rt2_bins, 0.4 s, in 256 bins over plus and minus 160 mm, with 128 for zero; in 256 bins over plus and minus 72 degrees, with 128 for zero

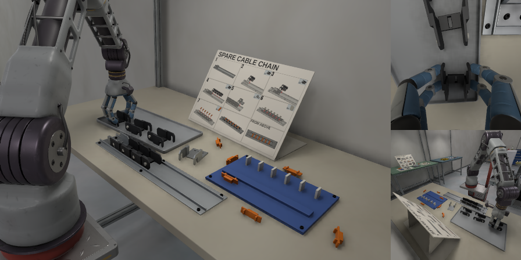R 740 413 874, 0 0 -100, -100 -2 0, 51, tips 18 -33 146, 18 33 146, -18 33 146, -18 -34 146. Base. Camera 154 -574 1341, 64 64 -42, 71 -70 3

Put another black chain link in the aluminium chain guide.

0 127 126 145 128 128 125 185 128 131 127 128 124 126 128 124 126 128 132 126 128 128 128
